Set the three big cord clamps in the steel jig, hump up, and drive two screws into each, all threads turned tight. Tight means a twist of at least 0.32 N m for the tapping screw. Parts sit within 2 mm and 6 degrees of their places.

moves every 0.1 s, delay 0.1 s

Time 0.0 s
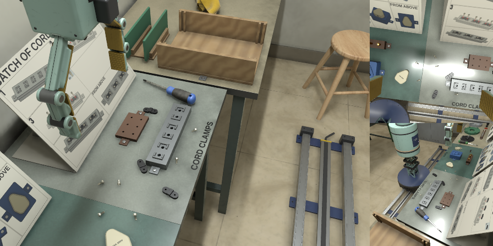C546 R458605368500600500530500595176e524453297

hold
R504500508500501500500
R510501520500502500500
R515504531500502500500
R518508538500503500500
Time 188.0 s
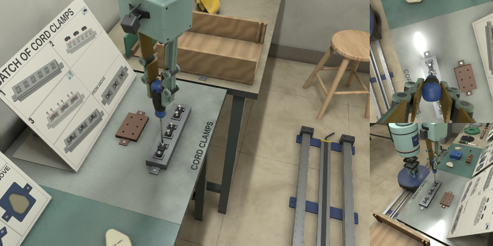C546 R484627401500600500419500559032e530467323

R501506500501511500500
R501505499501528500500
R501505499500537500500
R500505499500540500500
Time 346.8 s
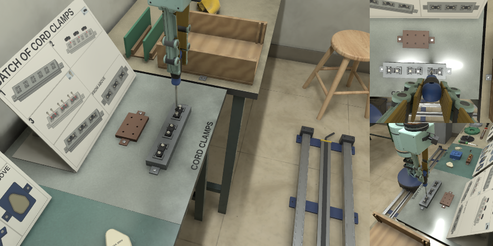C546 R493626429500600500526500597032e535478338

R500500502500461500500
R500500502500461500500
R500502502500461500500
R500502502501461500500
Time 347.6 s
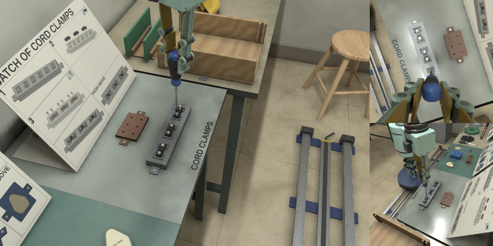C546 R493627430500600500421500561032e535479340

R500506499500508500500
R501505499500526500500
R501505499500537500500
R501505499500541500500
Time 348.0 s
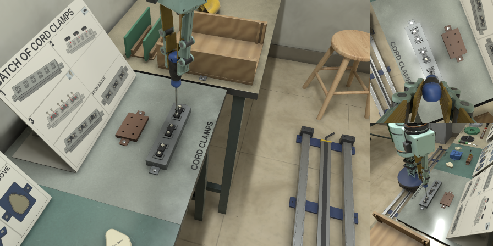C546 R493628430500600501437500578032e535479340

R500505499500541500500
R500505498500541500500
R500505498500541500500
R500505498500542501500
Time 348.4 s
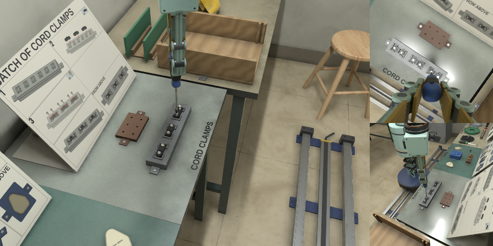C546 R493628429500600501501499600032e535479339

R500505498500542501500
R500505498500541501500
R499505499500541500500
R498505499500542500500
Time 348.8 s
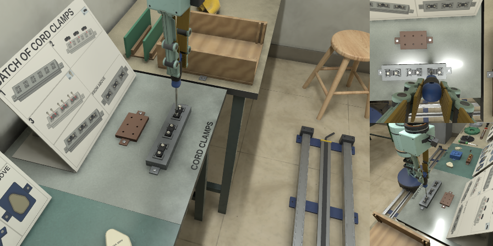C546 R493628429500600501551499586032e535478339

R498505499500542500500
R499505499500541501500
R499505499500541501500
R498505499500541501500
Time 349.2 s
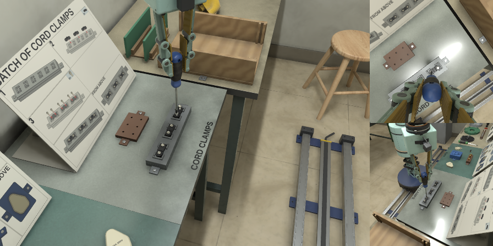C546 R492628428500600500591500541032e534479339

R498505499500542500500
R498505500500542501500
R498505500500541501500
R498505500500541501500
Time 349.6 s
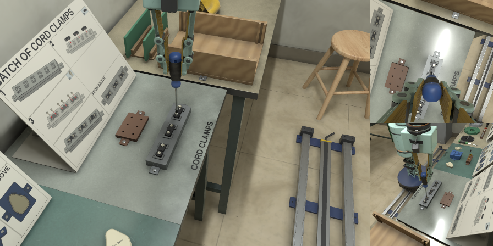C546 R492628428501600500598500481032e534479339

R498505501500541501500
R498505501500541501500
R498505501500542501500
R498505501501542501500
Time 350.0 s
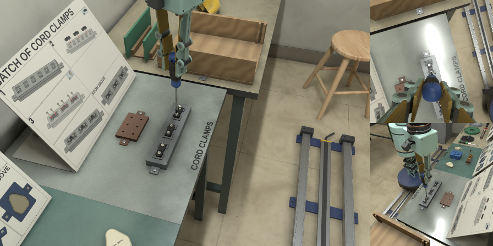C546 R491628429501600500564499423032e533480339

R499505501501541501500
R499505502501541501500
R499505502500542501500
R500505502501542501500
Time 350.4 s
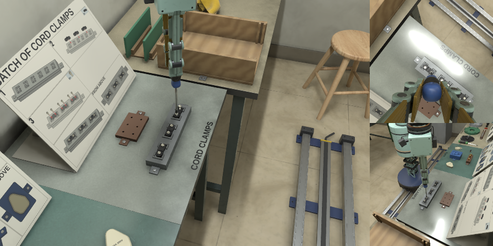C546 R491628429501600500516499401032e533480340

R500505501501541501500
R500505501501541500500
R500505502501541500500
R501505502501542500500
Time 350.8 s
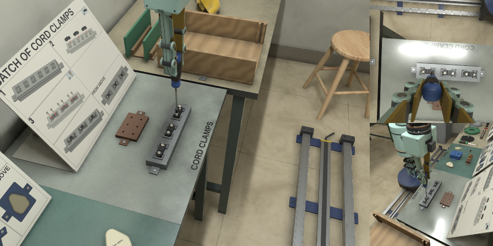C546 R491628430500600500456500410032e533480340

R501505501501533501500
R500505500501516500500
R500505500501505500500
hold
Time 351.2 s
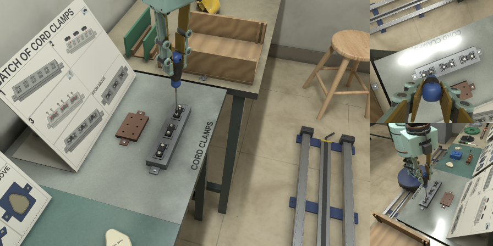C546 R491628430500600500427500431032e534480340

hold
R499499499500495500500
R499494499501488500500
R499493498501476500500
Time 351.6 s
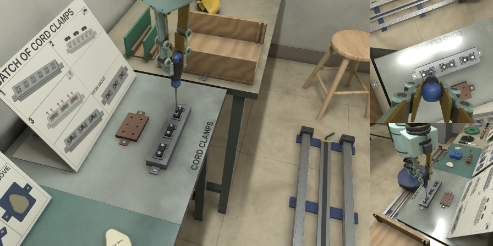C546 R491627430500600500434500425032e534480339

R499496498500465500500
R499500499499460499500
R500500499499460499500
R500500498500460500500
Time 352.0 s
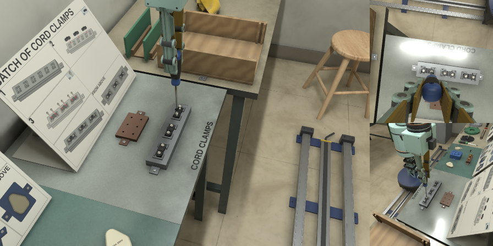C546 R490626429500600500485500401032e534479339

R500500498500460500500
R500499498500460500500
R500499498500461500500
R501500499500461500500
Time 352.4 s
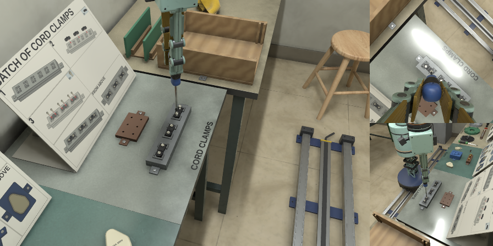C546 R491626428500600500545500411032e534478338

R501500499500461500500
R502500499499461500500
R502499499499461500500
R502500499500461500500
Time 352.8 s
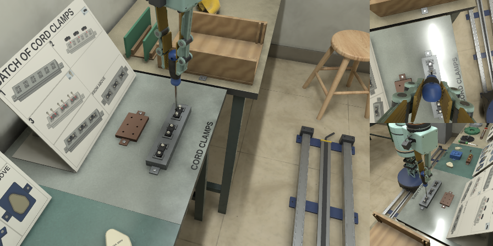C546 R491626428500600500588500452032e534478338

R502500499500461500500
R502500500501461499500
R501500501500461499500
R501499500500461500500
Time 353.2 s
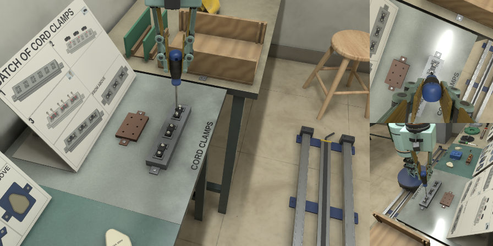C546 R492626428500600500599500511032e534478338

R502500500500461500500
R502500500500461500500
R501500501500462500500
R501499502500461500500
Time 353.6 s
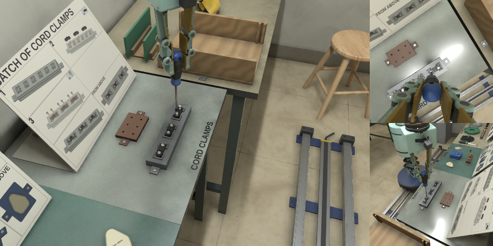C546 R492626428500600500580500559032e535478338

R501499502500461500500
R501500502500461500500
R501500501500461500500
R501500501500461500500
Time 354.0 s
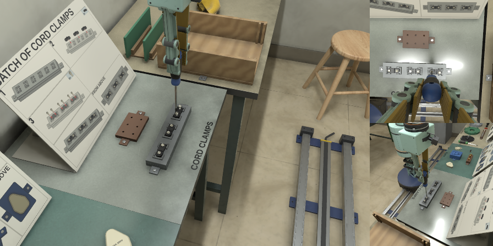C546 R493626429500600500525500597032e535478339

R500500502501461500500
R500501502501461500500
R500501502500461500500
R499501502500461500500
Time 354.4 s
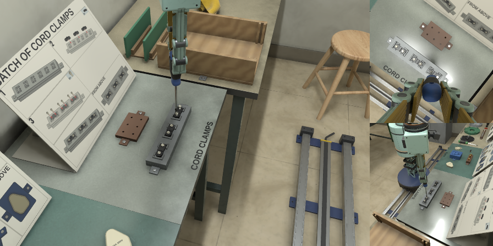C546 R493626430500600501473499596032e535478339

R499502502500461500500
R499502501500460500500
R499503501500469500500
R499505500500488500500
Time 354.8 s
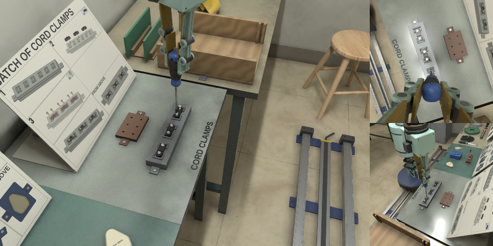C546 R493627430500600500423500564032e535479340

R500506500500508500500
R501504499500526500500
R501505499500537500500
R501505498501540500500
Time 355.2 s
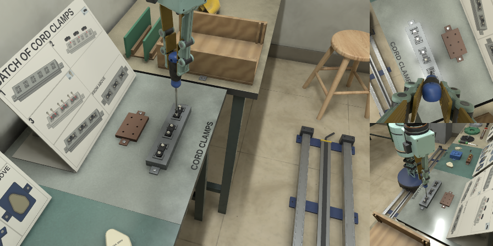C546 R493628430500600500438500578032e535480340

R501505498500541500500
R501505498500542500500
R500505499500541500500
R500505498500541500500
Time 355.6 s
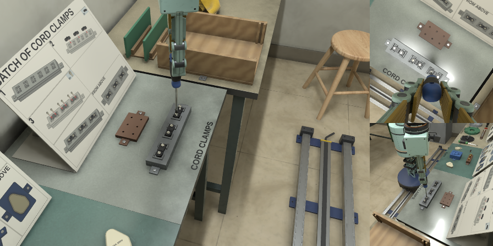C546 R493628429500600500501500600032e535479339

R500505499500542501500
R500505499500541501500
R499505499500541500500
R499505498500541500500
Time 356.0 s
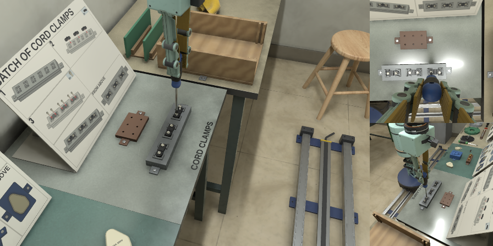C546 R493628429500600500551500586032e535479339

R499505498500542500500
R499505499500542501500
R498505499500541500500
R498505499500541500500
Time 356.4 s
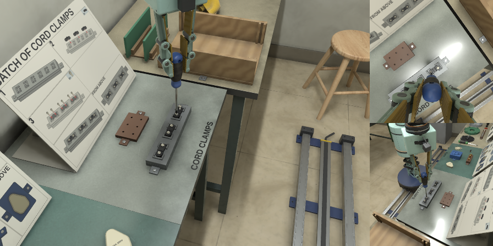C546 R492628428500600500594500533032e534479339

R498505500500541501500
R499505500500541501500
R498505500500541501500
R498505500501541500500
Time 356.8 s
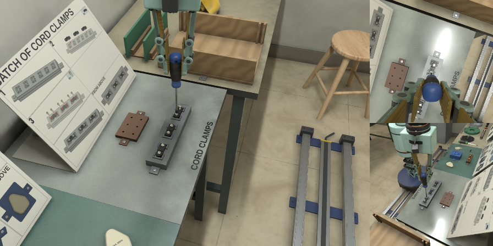C546 R492628428500600500598500481032e534479339

R498505501500541500500
R498505501500542501500
R499505501501542501500
R499505501501541501500
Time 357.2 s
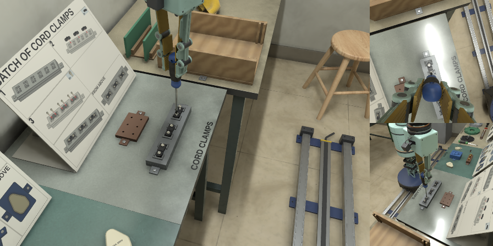C546 R491628428501600500563500423032e533480339

R498505502500541501500
R499505502500541501500
R499505501501541501500
R499505501501541501500
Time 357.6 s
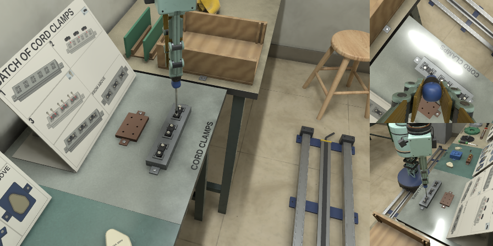C546 R491628429500600500508500400032e533480340

R499505502501541500500
R500505502500542500500
R501505501501542501500
R501505501501541501500
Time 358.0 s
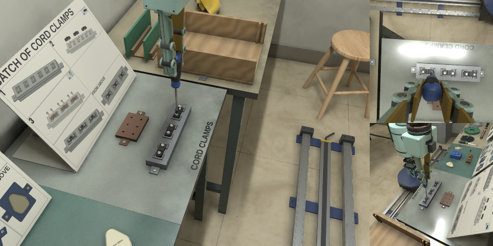C546 R491628430500600500449500414032e533480340

R500505501501532500500
R500505501500516500500
hold
hold
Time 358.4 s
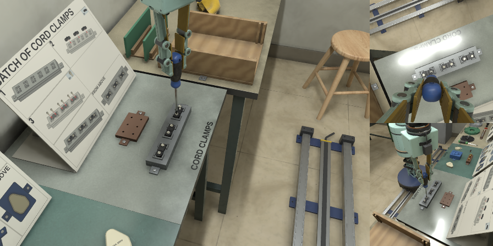C546 R491628430500600500427500431032e534481340

hold
R499499499501496500500
R499494499501488500500
R499493498500475500500
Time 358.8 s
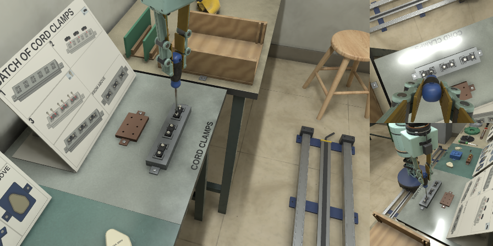C546 R491628430500600500431500428032e534480340

R499496499499464500500
R499500499500460500500
R500500498500460500500
R500500498500460500500
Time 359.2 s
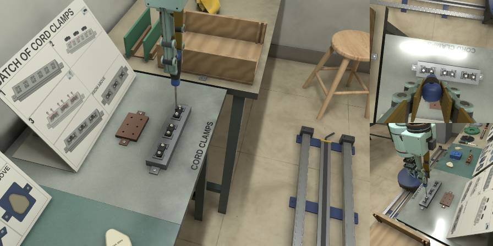C546 R490626429500600500486500401032e534479339

R500500498500460499500
R500500498500461499500
R500499498500461500500
R501500499500461500500
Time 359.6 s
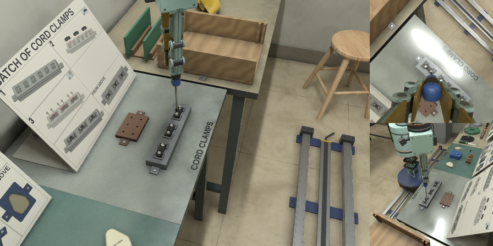C546 R490627429500600500538500408032e534479339

R502500499499461500500
R502500499499461500500
R502500499500461500500
R501500499500461500500
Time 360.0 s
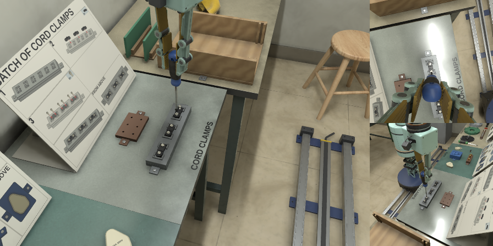C546 R491627428500600500588500452032e534478338

R502499499500461500500
R502500500500461500500
R502499500500461500500
R502500500500461500500
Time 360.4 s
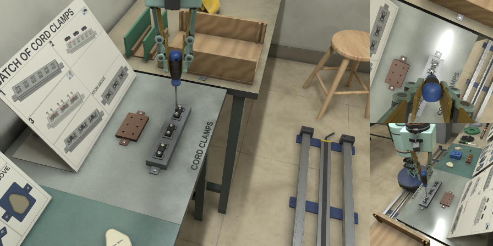C546 R492627428500600500600500503032e534478338

R502500501500461500500
R502500501501460500500
R501500501501460499500
R501499501500461499500
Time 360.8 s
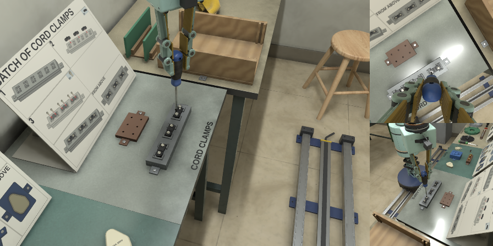C546 R493627428500600500580500560032e535478338

R501499502500461500500
R501500502500461500500
R501500502500461500500
R500500502500461500500
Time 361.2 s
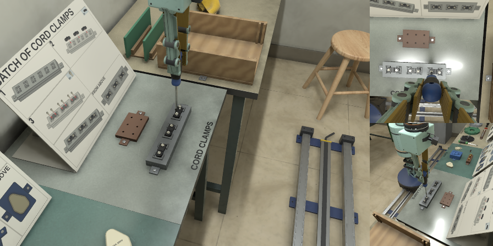C546 R493627429500600500524500597032e535478339

R500500502500461500500
R500501502500461500500
R500501502500461500500
R499501501500461500500
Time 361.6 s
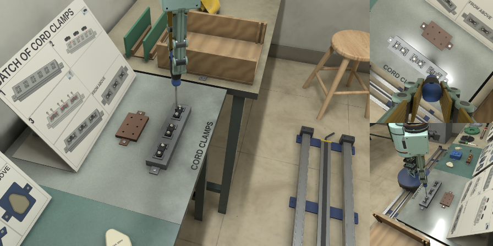C546 R493627430500600500472500596032e535479339

R499501501500461500500
R498502502501461500500
R499503501500470500500
R500506500500488500500
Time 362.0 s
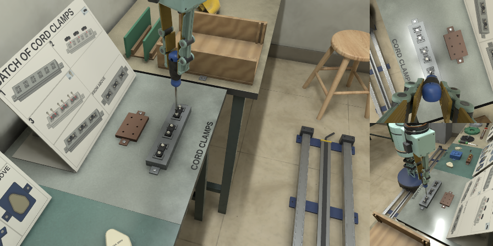C546 R492628430500600500421500561032e535480340

R500507500500509500500
R501505499500527501500
R501505499500537500500
R501505498500540500500
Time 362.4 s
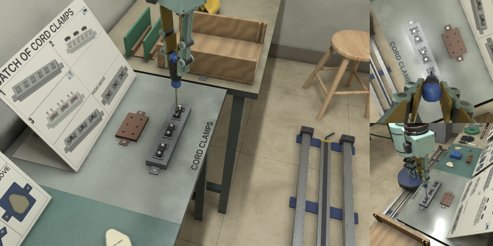C546 R493628430500600500444500583032e535480340

R500505498500541500500
R501505498500541501500
R500505499500541501500
R500505499500542500500
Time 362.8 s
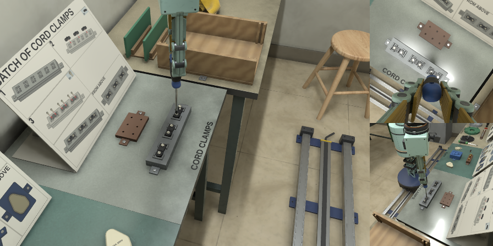C546 R493628429500600500500500600032e535479340

R499505498500542500500
R500505498500541500500
R500505498500541501500
R499505499500542501500
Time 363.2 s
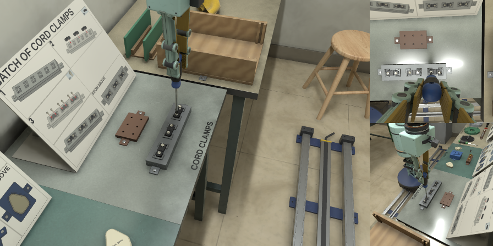C546 R493628429500600500558500582032e535479339

R498505499500542500500
R498505499500541500500
R499505499500541500500
R499505499500542501500
